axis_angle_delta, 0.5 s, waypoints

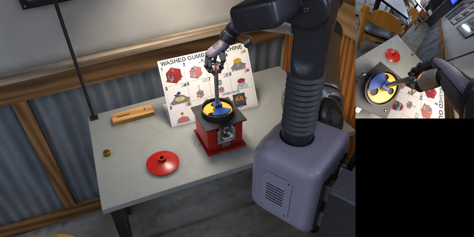R 513 -321 1087, 0 0 -100, 59 81 0, 11, tips 13 26 105, 20 49 106, 6 51 106, -9 33 55. Base. Camera -157 514 1715, 58 -53 -61, -73 -67 -11

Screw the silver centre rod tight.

position: 0.0 0.1 -0.1; rotation: 0.00 0.00 -1.00 47.9; gripper: 0.0; thumb: 0.1 1.3 -0.4; index: -0.2 -0.7 -0.2; middle: 0.0 -0.7 -0.3; ring: 0.0 0.0 -0.3
base: 0.0 0.0 0.0
